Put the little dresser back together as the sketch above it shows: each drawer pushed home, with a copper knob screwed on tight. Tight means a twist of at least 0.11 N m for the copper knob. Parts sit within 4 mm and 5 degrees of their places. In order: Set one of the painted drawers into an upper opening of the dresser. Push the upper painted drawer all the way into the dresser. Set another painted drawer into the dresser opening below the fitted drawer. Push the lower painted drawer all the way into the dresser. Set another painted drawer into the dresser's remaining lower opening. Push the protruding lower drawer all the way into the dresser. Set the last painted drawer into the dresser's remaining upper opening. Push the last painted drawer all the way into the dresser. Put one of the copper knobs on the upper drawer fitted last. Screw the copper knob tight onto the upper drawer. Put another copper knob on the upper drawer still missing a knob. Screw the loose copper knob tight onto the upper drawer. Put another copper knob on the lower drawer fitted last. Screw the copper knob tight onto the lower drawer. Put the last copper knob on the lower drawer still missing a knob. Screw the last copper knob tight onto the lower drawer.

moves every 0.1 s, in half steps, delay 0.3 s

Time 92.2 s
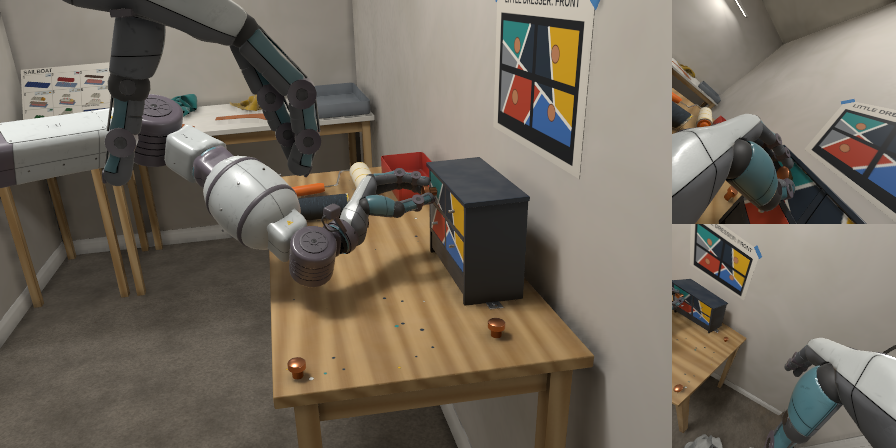C522 R472528364500600500599500511119t521486652i530630654m506630655e402529269 L533595515599499511511534407016t522461653i534426654m509423654e401562544

L500504500487500498500m500499500
L501504498460500495500t500500499i500499500m500499500e499504502
L500504500426500492500t500501500i500498500m500498500
L500500500402500489500t500504500i500496500m500496500
L498500499395500489500t500504500i499496499
L500498500395500489500m500498500
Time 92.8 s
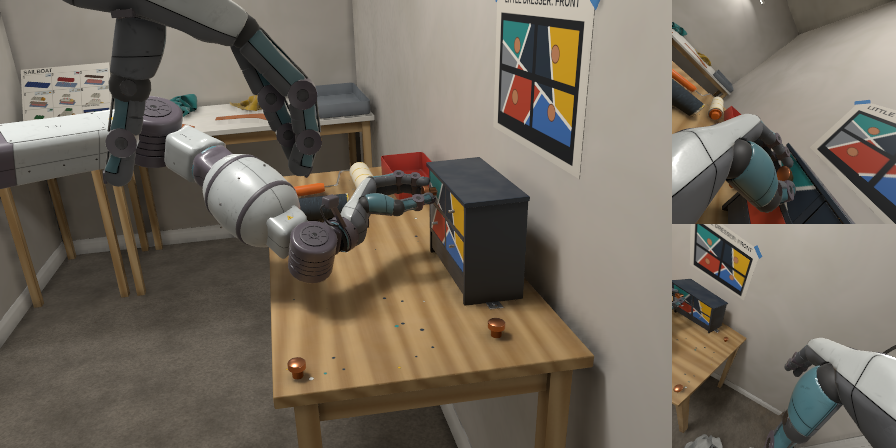C522 R472529364500600500599500511119t521486652i530630654m506630655e402529269 L533595515599499511511514402020t522463652i534423655m508421654e401563545

L500498500397502490500t499500500i500498500e466512530
L499498502398502488500
L499496502398502488500t500500501
L499500502397502490500i500499500m501500500
L501500503398502488500e451520535
